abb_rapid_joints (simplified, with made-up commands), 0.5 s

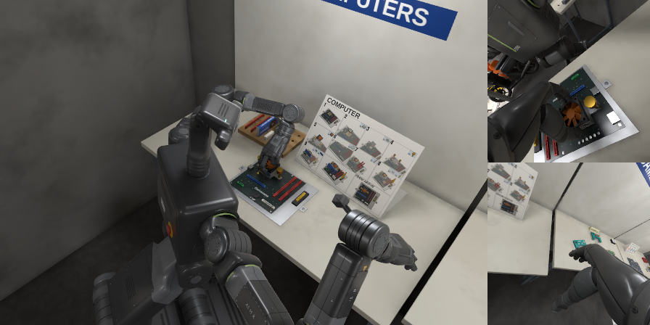R joints 147 86 -83 107 97 -108 22, 341 -444 334, 0 0 -100, 100 0 0, 96, tips 15 -12 123, 21 106 124, 4 106 125, -13 107 122, -28 104 102. L joints 90 50 -79 103 123 -102 -96, 373 201 66, 0 0 -100, 90 43 0, 56, tips 15 -9 124, 23 -80 125, 7 -80 125, -10 -43 56, -22 -42 51. Torso joints 203. Base. Camera -128 -767 1110, 27 67 -69, 93 -37 1
T_ROB_R: MoveAbsJ [147.0,86.0,-83.3,107.2,96.7,-107.9,22.3], v10, fine, tool0;
T_ROB_R: g_MoveTo 96.0;
T_ROB_R: Set_thumb [14.9,-12.0,123.1];
T_ROB_R: Set_index [21.1,105.6,124.2];
T_ROB_R: Set_middle [3.9,106.3,125.3];
T_ROB_R: Set_ring [-12.5,106.7,121.6];
T_ROB_R: Set_little [-28.1,104.4,102.2];
T_ROB_L: MoveAbsJ [90.3,49.6,-79.0,102.9,123.3,-102.0,-95.8], v10, fine, tool0;
T_ROB_L: g_MoveTo 55.7;
T_ROB_L: Set_thumb [14.9,-9.1,124.1];
T_ROB_L: Set_index [23.4,-79.7,125.1];
T_ROB_L: Set_middle [6.6,-79.8,124.8];
T_ROB_L: Set_ring [-9.8,-42.8,55.5];
T_ROB_L: Set_little [-22.1,-42.0,50.7];
Set_torso [202.7];
Set_base [0.0,0.0,0.0];

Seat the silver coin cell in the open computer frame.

T_ROB_L: MoveAbsJ [90.1,49.6,-79.1,102.8,123.2,-102.0,-96.0], v10, fine, tool0;
T_ROB_L: g_MoveTo 75.7;
T_ROB_L: Set_thumb [14.9,-1.3,124.2];
T_ROB_L: Set_index [23.1,-91.9,125.1];
T_ROB_L: Set_middle [6.5,-92.0,124.8];
T_ROB_L: Set_ring [-9.8,-41.5,61.0];
T_ROB_L: Set_little [-21.2,-40.0,55.3];
